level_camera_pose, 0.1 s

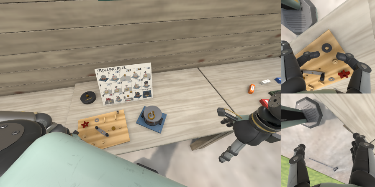R 323 428 122, -1 100 0, 58 1 82, 126, tips 0 -75 145, 23 74 147, 0 74 147, -23 74 147. L -372 722 171, 0 100 1, -91 0 42, 40, tips 0 30 129, 23 -101 131, 0 -28 131, -23 -103 129. Base. Head 20 51. Camera 1610, 0 78 63, 100 0 0
R581607281499600500558501582126t500500500i500500500m500500500r500500500 L407680293500600501409500542040t500500500i500500500m500500500r500500500 B500500500 E500500

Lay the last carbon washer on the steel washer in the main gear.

R581607280499600500558501582126 L407681293500600501409500542041i500498498m500499500r500501501 E499500
